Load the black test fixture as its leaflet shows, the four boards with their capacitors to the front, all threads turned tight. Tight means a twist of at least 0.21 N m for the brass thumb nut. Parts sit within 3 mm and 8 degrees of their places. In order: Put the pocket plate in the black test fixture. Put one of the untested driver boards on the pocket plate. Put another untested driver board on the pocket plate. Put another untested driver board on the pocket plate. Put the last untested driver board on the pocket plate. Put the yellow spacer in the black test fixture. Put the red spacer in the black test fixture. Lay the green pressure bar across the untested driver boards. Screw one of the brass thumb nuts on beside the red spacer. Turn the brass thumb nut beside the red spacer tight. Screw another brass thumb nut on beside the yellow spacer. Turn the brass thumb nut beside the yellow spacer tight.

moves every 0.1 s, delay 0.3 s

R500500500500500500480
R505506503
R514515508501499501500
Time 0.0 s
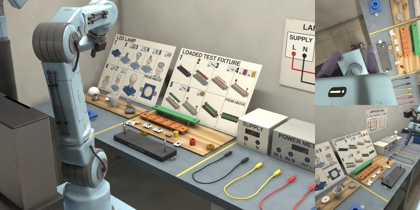C522 R440599614471583548577491563072e436562511

R523525514501499503500
R530532518501498504500
R533535520502498503500
R534537521502498503500
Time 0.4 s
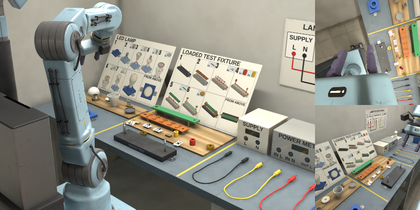C522 R444604617469582548576491564052e437561513

R533536520502498503500
R534537520502498504500
R534536520502499504500
R533536520502499503500
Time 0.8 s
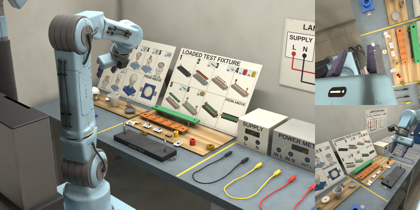C522 R456617625464580549575493566052e443560527

R533536520502498503500
R533535519502498503500
R534536520502499503500
R534537521503499504500
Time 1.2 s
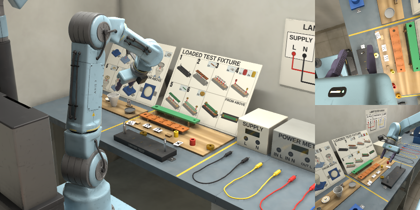C522 R473635635458576550573496568052e452561546

R533537520503498504500
R533536520502498503500
R533536520502498503500
R533536520502499503500
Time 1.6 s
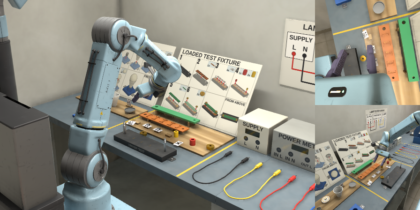C522 R487651644452571551571498570052e465568565

R530532517502499503500
R522524513502499503500
R513515508
R505507503
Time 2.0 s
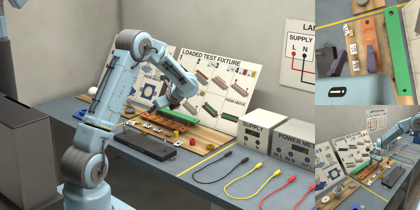C522 R501667653447568551569499572052e481581580

R501502501
hold
hold
hold
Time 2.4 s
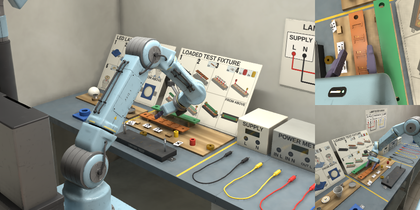C522 R506672656445566552569500573052e488588585

R499506500
R499512501
R499514502
R499511501500500500485
R499507499
R499503498
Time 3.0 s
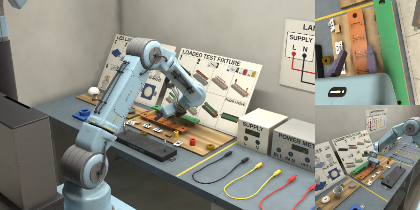C522 R506674656446566552569500572052e489590586

hold
R499500499
hold
R500500500500500500490
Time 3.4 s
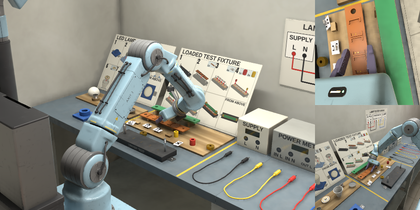C522 R505678656446566552569500573044e490591587

hold
hold
hold
hold
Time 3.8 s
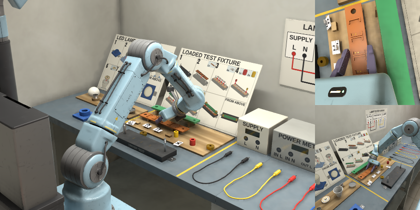C522 R505678656446566552569500572043e490591587

R500492500
R499483499
R497475494
R495472487
R489478473
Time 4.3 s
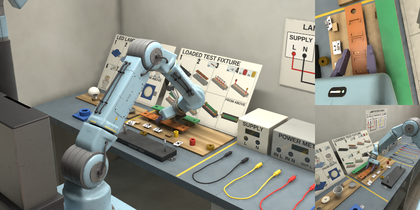C522 R505676656446566552569500572043e489590586

R484487461
R481490455
R481491455
R481492454
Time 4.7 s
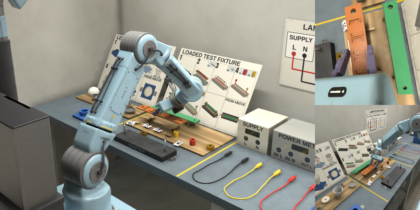C522 R502666647446566552569500572043e484582579

R482492454
R482492456499499500500
R482493457
R486500467
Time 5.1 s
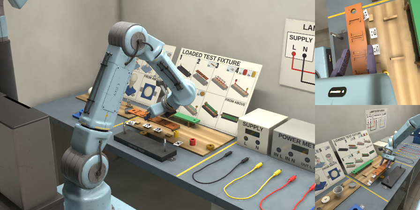C522 R494662627446566553569499572043e477572566

R492507479
R497508490
R499506496
R500504500
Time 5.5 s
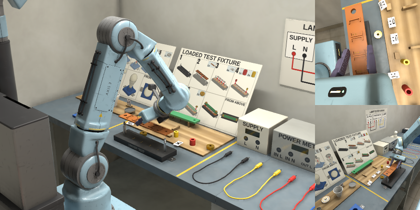C522 R487661611446566552569500572043e471567555

R500503500
hold
hold
hold
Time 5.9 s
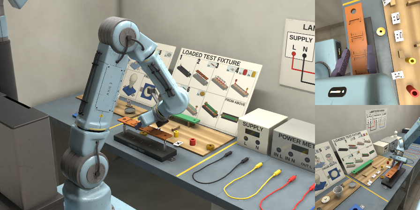C522 R487663610445566552569500573043e472567555

R500501500
R500503500
R500505500
R500507500
R500510500
R500512500
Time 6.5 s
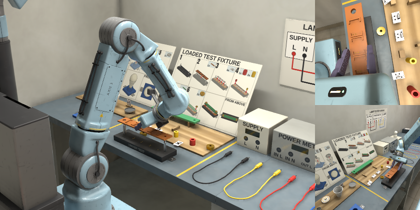C522 R487664610445566552569500573043e472567555

R500515500
R500516500
R500516500
R500514500
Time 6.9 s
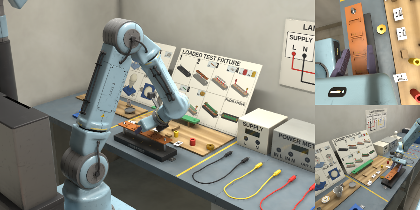C522 R487668610445566552569500573043e475569558

R500511500
R500508500
hold
R500501500
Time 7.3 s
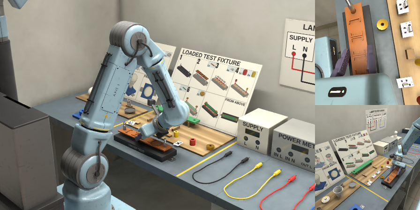C522 R487675610445566552569500573043e479572562

hold
hold
R500500500501500500510
R500500500501500500506
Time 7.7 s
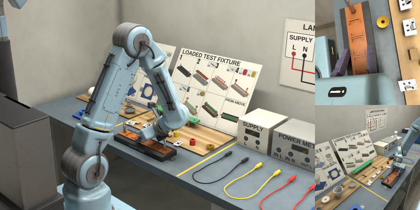C522 R487677610445566552569500573043e481573563

hold
hold
hold
hold
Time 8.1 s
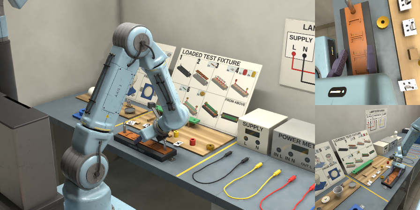C522 R487677610445566552569500573049e481573563

R501500501
R501497501
R501490501
R501484502499500499482
R504485510496500496500
R508489521492500492500
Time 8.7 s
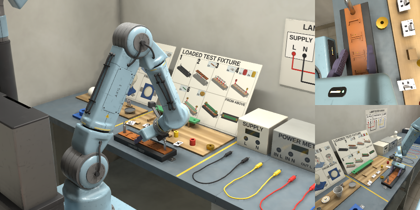C522 R487677610445565552569500573049e481573563

R513496530488500488500
R516502536485500485500
R518504540484500484500
R517504538485501484500
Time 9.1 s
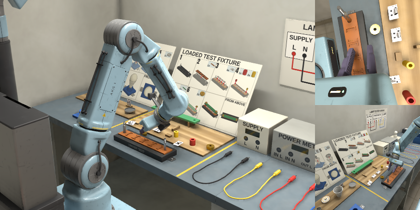C522 R490671616451574546569500573031e474570561

R514503531488501486500
R510503523491500489500
R506504511495500494500
R502505504
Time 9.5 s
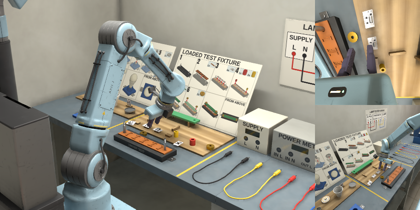C522 R497672633471592527569500573031e469572572

hold
R500502500
hold
hold
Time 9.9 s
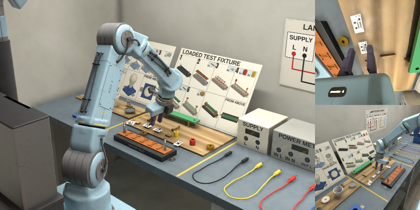C522 R499674637478595522569499573031e466575579

hold
R500506499
R500513499
R500515500e502506509
R500511500
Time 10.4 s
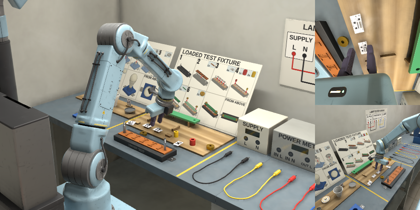C522 R499674637478595522569499573031e467575579

R499506499
R499503499500500501485
R499501499
R500500499
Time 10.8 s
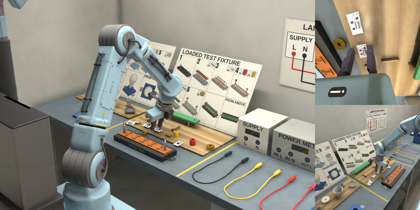C522 R499679637478595522569499573031e467577582

hold
hold
hold
R500492500500500500490
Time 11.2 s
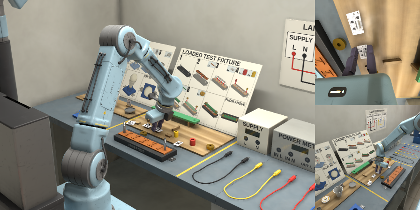C522 R499680637477595522569500573023e468577582

R500484499500498499500
R499482493501488496500
R499486487501477492500
R499491481501466488500
